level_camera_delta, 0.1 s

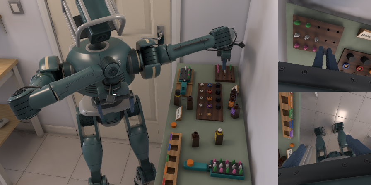R -141 710 799, 0 100 0, -97 0 -23, 110. L 418 878 1322, 1 100 1, -20 1 -98, 10. Base. Camera 952, -5 61 79, 100 7 0

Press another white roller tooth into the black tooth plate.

R500500500 L458487507499500501496 B500500500
